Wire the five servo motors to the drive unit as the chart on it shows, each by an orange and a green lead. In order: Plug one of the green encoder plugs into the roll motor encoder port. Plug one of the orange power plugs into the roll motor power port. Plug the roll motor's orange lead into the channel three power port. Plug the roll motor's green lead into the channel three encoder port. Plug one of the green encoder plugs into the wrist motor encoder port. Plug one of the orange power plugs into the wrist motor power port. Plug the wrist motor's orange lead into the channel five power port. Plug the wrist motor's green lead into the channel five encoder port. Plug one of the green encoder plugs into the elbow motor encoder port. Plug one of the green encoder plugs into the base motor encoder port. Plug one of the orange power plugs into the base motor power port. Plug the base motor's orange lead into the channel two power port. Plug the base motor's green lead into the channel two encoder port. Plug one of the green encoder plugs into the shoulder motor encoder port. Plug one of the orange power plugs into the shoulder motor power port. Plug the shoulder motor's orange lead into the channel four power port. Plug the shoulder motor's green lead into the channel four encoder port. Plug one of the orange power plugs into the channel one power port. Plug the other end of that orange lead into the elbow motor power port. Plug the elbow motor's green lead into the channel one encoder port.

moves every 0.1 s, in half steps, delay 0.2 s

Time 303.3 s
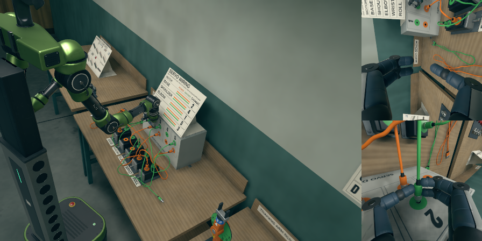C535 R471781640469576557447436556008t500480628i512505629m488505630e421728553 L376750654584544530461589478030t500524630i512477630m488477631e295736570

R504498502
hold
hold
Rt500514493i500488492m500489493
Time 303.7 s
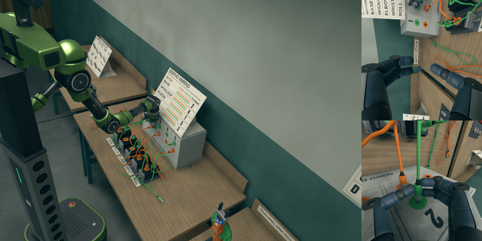C535 R471781641469576558447436556008t500480628i512506629m488505630e422728553 L376750654584544530461589478030t500524630i512477630m488477631e295736570

Rt500516491i500487490m500487491
Rt500518489i500485489m500486490
hold
R504498502m500486491
R510498505t500518490
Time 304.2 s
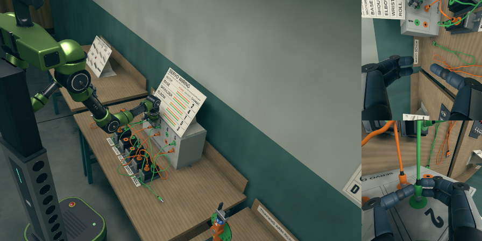C535 R471781641470576558447436556007t500481628i512505629m488505629e422728554 L376750654584544530461589478030t500524630i512477630m488477631e295736570

R516498507
R517498509
R517498511
R517498509
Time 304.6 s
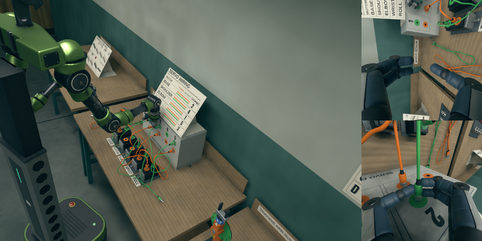C535 R472781641469576557447436556007t500481627i512506629m488505629e423727554 L376750654585544530461589478030t500524630i512477630m488477631e295736570

R512498505
R504498500
R498498498
R494498496
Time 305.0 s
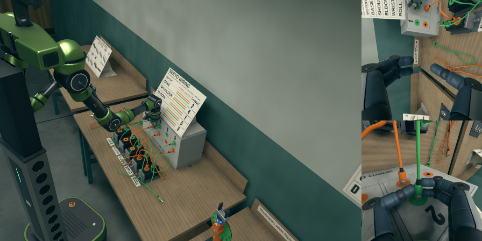C535 R473781642469576557447436556007t500481627i512506629m488505629e424726556 L376750654585544530461589478030t500524630i512477630m488477631e295736570

R492500493
hold
Rt500514493i500488491m500488492
Rt500513494m500488493
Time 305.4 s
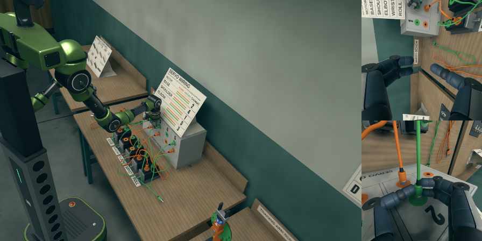C535 R473781642470576558447436556007t500481627i512505628m488505629e423727555 L376750654584544530461589478030t500524630i512477630m488477631e295736570

Rt500515492i500487491m500487492
Rt500518490i500486490m500486491
R494500496t500514493i500489492m500489493 L498500498502502500500t500496500i500504500m500504500
Rt500505498i500496498m500496498 L502506502506510506500t500494498i500504499m500504499
R496500498t500499500i500501500m500501500 L505514508511520513500t500497500i500503500m500503500
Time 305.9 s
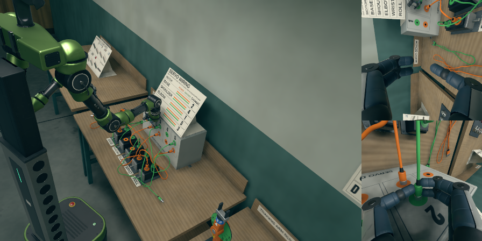C535 R473781642470576558446436556007t500481628i512505628m488505629e423727554 L376750654584544530461589478030t500524630i512477630m488477631e295736570

Rt500498500i500502500m500502500 L509522517518534521500t500493497i500505498m500505498
R498496496t500497500i500503500m500503500 L513530521524546528500t500488493i500509496m500509496
R501480482t500496500i500504500m500504500 L516536525528554532500t500501501i500500501m500500501
R509458465t500491501i500514501m500517500 L520538528529558536500i500497502
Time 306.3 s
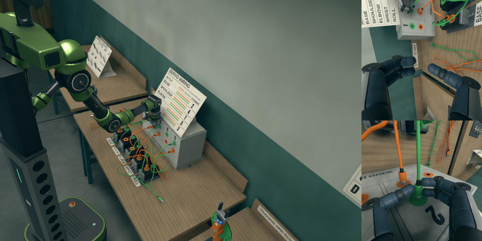C535 R473781642469576557447436556012t500478628i512507629m488507630e423727555 L377753656584550522451587491019t500518628i512482629m488482630e297737573

R511436455t500493501i500514501m500515500 L520538528531558538500
R506420448t500497501i500511501 L520536528531560538500m500498501
R476416438502500498500 L518536527531560538500
R439424425502502494500t500503500 L518534527529560538500
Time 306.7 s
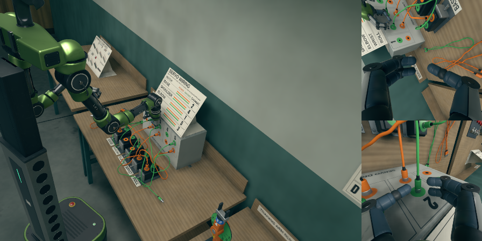C535 R474774636470576558447436556032t500471629i512519630m488521630e422728552 L381760660576565504437573525021t500520629i512482630m488482631e303738584

R406444413507500492500t500505500 L518534527529560538500
R389462404509500491500t500504500 L518532527529560538500
R381482399511500493500 L518532527527560540500
R379494399513500493500 L518532525527560540500
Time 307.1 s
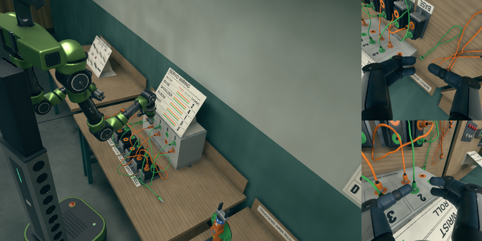C535 R464762624473576560445437555031t500474629i512522630m488523630e414733543 L384767665558581491438551559022t500520630i512481631m488481631e310737593

R383500401510498495500 L520532526527560540500
R392502408510498495500 L520534526527560540500
R411500423508498497500 L520534526527560540500
R432500441506500496500 L518536525527558540500
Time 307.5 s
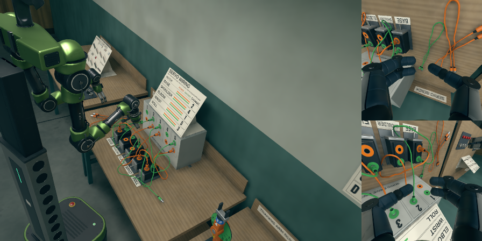C535 R445761607477573564442437551030t500476629i512522630m488523630e394738522 L387773670533594488456527586022t500520630i512481631m488481631e317736600

R458500465 L516548523525554538500
R479500482 L515562519522546532500
L509580513515532521500
L504592506
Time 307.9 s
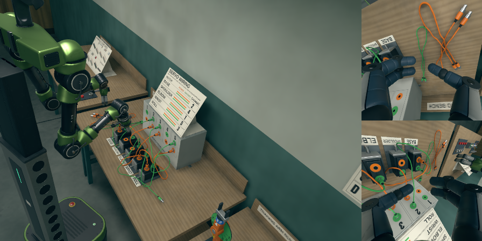C535 R434761597478571567440436549030t500476629i512522630m488523630e381736508 L389780675507600496484505599022t500520630i512481631m488481631e323734603

L500602500
L498604498
L496606496
L496604498
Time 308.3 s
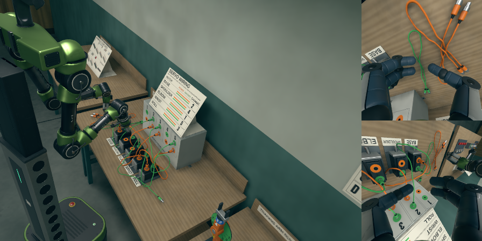C535 R434761597478571567440436549030t500476629i512522630m488523630e380736507 L390797676499600500494500600022t500520630i512481631m488481631e325734604

L498594498
L500578500
L498548498
L498522498
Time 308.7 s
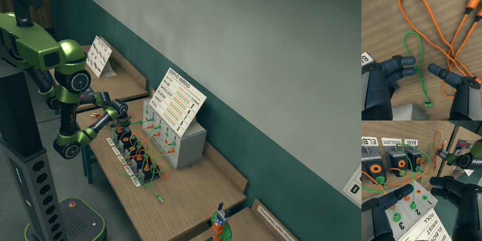C535 R434761597478571567440436549030t500476629i512522630m488523630e380736507 L390814676500600500494500600022t500520630i512481631m488481631e327733605

hold
hold
hold
hold
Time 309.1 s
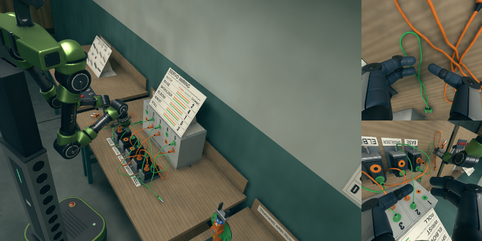C535 R434761597478571567440436549030t500476629i512522630m488523630e380736507 L390819676500600500494500600022t500520630i512481631m488481631e329732607

hold
hold
R498500500
L498498500
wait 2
L500514498500494500500
L500528498500488500500
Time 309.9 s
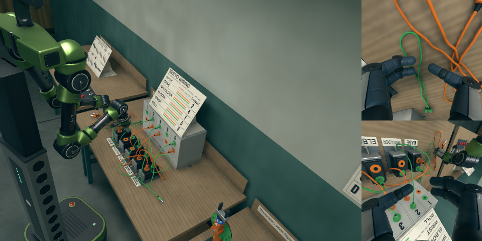C535 R434761597478571567440436549030t500476629i512522630m488523630e380736507 L390819676500600500494500600022t500520630i512481631m488481631e329732607

L502538496500484500500
L502542496500484500500
L502542496500488500500
L498540496
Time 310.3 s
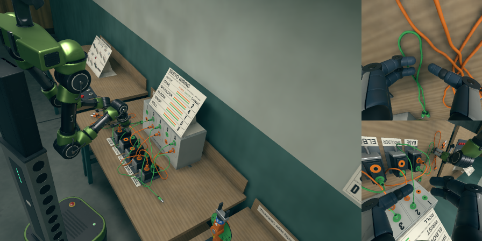C535 R434761597478571567440436549030t500476629i512522630m488523630e380736507 L390824676500600500487500599022t500520630i512481631m488481631e331731609

L498526498
L498512498
hold
hold
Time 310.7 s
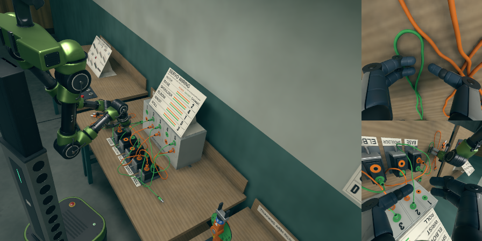C535 R434761597478571567440436549030t500476629i512522630m488523630e380736507 L391830676500600500483500599022t500520630i512481631m488481631e336728612

hold
L498502498
L498504500
L498506498
L498508498
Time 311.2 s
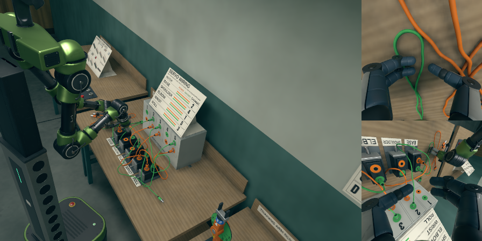C535 R434761597478571567440436549030t500476629i512522630m488523630e380736507 L391830676500600500483500599022t500520629i512481631m488481631e337728612

hold
hold
L498504498
hold
Lt500502502
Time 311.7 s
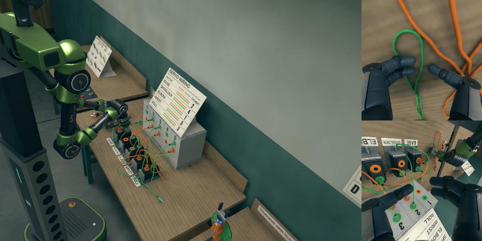C535 R433761597478571567440436549030t500476629i512522630m488523630e380736507 L391830676500600500483500599021t500519628i512481631m488481631e337728613

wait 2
Lt500497501i500505500m500505500
hold
L498504496t500496501i500505500m500505500
Lt500496501i500505500m500505500
Lt500496501i500505500m500505500
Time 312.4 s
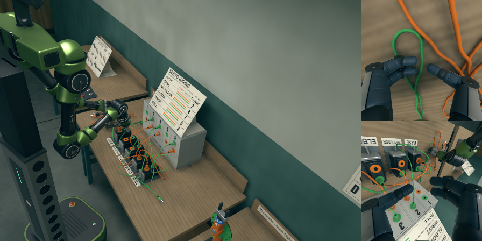C535 R434761597478571567440436549030t500476629i512522630m488523630e380736507 L391830676500600500483500599015t500517628i512485631m488485631e337728613

L496504496t500496501i500505500m500505500
Lt500496501i500505500m500505500
Lt500496501i500505500m500505500
Lt500496501i500505500m500505500
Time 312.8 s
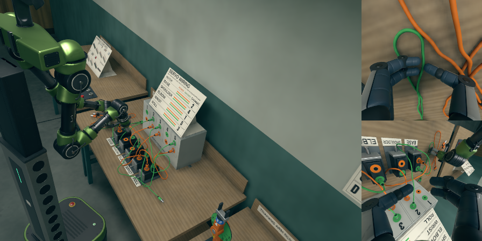C535 R434761597478571567440436549030t500476629i512522630m488523630e380736507 L391830676500600500483500599006t500512629i512490631m488490631e337728613

L496506498t500496501i500505500m500506500
Lt500496500i500506499m500506499
L496506496t500501500i500506499m500506499
L496506496t500497498i500504497m500504497
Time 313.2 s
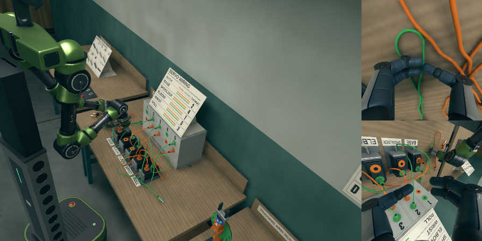C535 R433761597478571567440436549030t500476629i512522630m488523630e380736507 L391830676500600500483500599000t500509629i512494632m488493632e337728613

L496504496t500488492i500509493m500510493
Lt500481486i500514489m500515489
Lt500480484i500516489m500516489
L496502500i500515490
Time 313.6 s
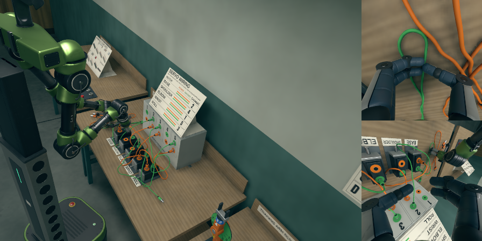C535 R434761597478571567440436549030t500476629i512522630m488523630e380736507 L391830676500600500483500599000t500508628i512497630m488495630e337728613

L496504500t500482486
hold
L496506500
hold
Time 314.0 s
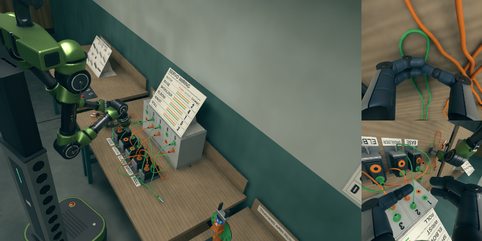C535 R434761597478571567440436549030t500476629i512522630m488523630e380736507 L391831675500600500483500599000t500507627i512497630m488497629e337728613

Lt500483486
L496504500
hold
hold
hold
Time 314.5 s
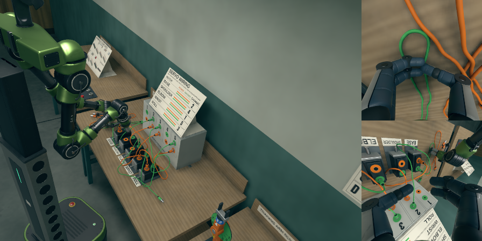C535 R434761597478571567440436548030t500476629i512522630m488523630e380736507 L391831675500600500483500599000t500507627i512497630m488497629e337728613

hold
hold
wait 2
L498482500
L496462502
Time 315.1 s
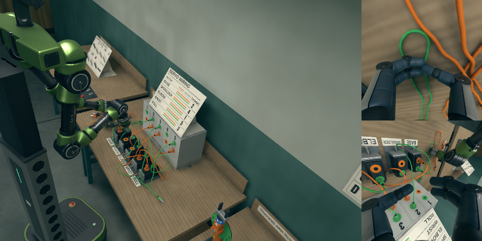C535 R434761597478571567440436549030t500476629i512522630m488523630e380736507 L391831675500600500483500599000t500507627i512496630m488497630e337728613

L489440507
L481428515502498500500
R496498498 L462424527504494500500
L445424542504492502500
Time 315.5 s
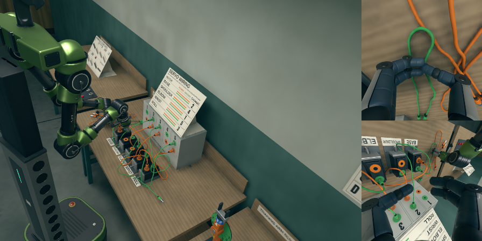C535 R434761597478571567440436549030t500476629i512522630m488523630e380736507 L390824676500600500483500599000t500506627i512497630m488497630e334730610

L432428547504492502500
L425430545502494502500
L416446520500498500500
L414470492498502500500
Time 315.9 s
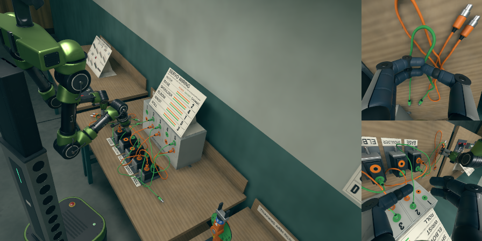C535 R433761597478571567440436549030t500476629i512522630m488523630e380736507 L381811683499600502479498598000t500506627i512497630m488497630e326733607

L435512461496506500500
L462546445498508500500
L472568448498506500500
L465574459
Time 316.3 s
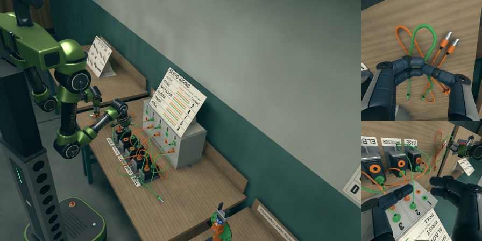C535 R433761597478571567440436549030t500476629i512522630m488523630e380736507 L368808681500600501481499598000t500506627i512497630m488497630e317736601

L454564477
L449550488500502498500
L460530495
hold
